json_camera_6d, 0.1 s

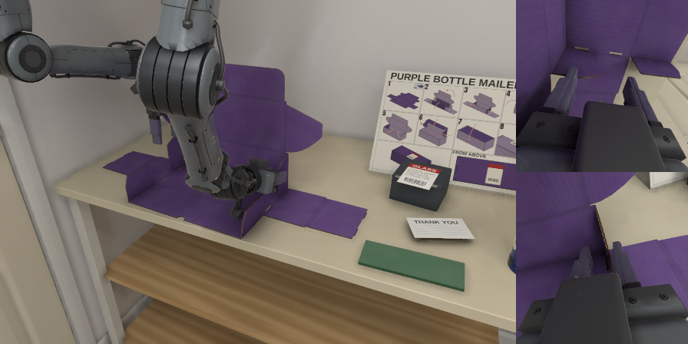R 46 8 1022, 52 -7 85, 84 23 -49, 32. L -265 -104 1152, -2 92 39, -49 33 -80, 68. Base. Camera 567, -3 -88 -47
{"right": {"position": [0.046, 0.008, 1.022], "rotation": [0.163, -0.970, -0.183, 0.839, 0.234, -0.491], "gripper": 0.032}, "left": {"position": [-0.265, -0.104, 1.152], "rotation": [0.870, 0.209, -0.448, -0.494, 0.334, -0.803], "gripper": 0.068}, "base": [0.000, 0.000, 0.000]}

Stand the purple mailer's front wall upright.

{"right": {"position": [0.045, 0.009, 1.021], "rotation": [0.166, -0.970, -0.178, 0.839, 0.234, -0.491], "gripper": 0.032}, "left": {"position": [-0.267, -0.097, 1.153], "rotation": [0.872, 0.208, -0.443, -0.488, 0.314, -0.814], "gripper": 0.068}, "base": [0.000, 0.000, 0.000]}
